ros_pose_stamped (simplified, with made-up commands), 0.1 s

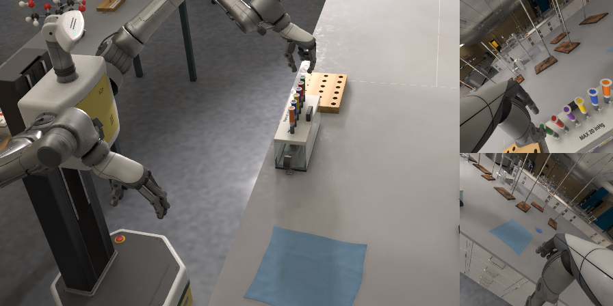R 520 -498 304, 0 0 -100, 100 0 0, 104, tips 9 -10 133, 25 112 135, 7 113 135, -11 113 131. L 749 238 246, 0 0 -100, -100 0 0, 17, tips 15 -27 134, 16 -75 136, 7 -47 78, -11 -43 70. Base. Camera 1076 -1348 1184, -28 74 -61, 95 28 -9
right_pose: {position: {x: 0.5200, y: -0.4982, z: 0.3036}, orientation: {x: -0.707, y: -0.707, z: 0.001, w: 0.001}}
right_gripper: {position: 0.1037}
right_thumb: {thumb_x: 0.0088, thumb_y: -0.0100, thumb_z: 0.1331}
right_index: {index_x: 0.0249, index_y: 0.1123, index_z: 0.1349}
right_middle: {middle_x: 0.0065, middle_y: 0.1127, middle_z: 0.1353}
right_ring: {ring_x: -0.0114, ring_y: 0.1131, ring_z: 0.1313}
left_pose: {position: {x: 0.7487, y: 0.2376, z: 0.2462}, orientation: {x: -0.707, y: 0.707, z: -0.003, w: 0.000}}
left_gripper: {position: 0.0174}
left_thumb: {thumb_x: 0.0147, thumb_y: -0.0272, thumb_z: 0.1343}
left_index: {index_x: 0.0162, index_y: -0.0749, index_z: 0.1359}
left_middle: {middle_x: 0.0071, middle_y: -0.0468, middle_z: 0.0777}
left_ring: {ring_x: -0.0110, ring_y: -0.0432, ring_z: 0.0699}
base: {forward: 0.0000, left: 0.0000, turn_left: 0.000}

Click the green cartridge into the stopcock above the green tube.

right_pose: {position: {x: 0.5204, y: -0.4985, z: 0.3031}, orientation: {x: -0.707, y: -0.707, z: 0.000, w: 0.001}}
left_pose: {position: {x: 0.7475, y: 0.1992, z: 0.2756}, orientation: {x: -0.719, y: 0.695, z: -0.002, w: 0.000}}
left_gripper: {position: 0.0164}
left_thumb: {thumb_x: 0.0150, thumb_y: -0.0275, thumb_z: 0.1344}
left_index: {index_x: 0.0162, index_y: -0.0734, index_z: 0.1352}
left_middle: {middle_x: 0.0071, middle_y: -0.0468, middle_z: 0.0796}
left_ring: {ring_x: -0.0110, ring_y: -0.0430, ring_z: 0.0712}
base: {forward: 0.0001, left: -0.0001, turn_left: 0.000}
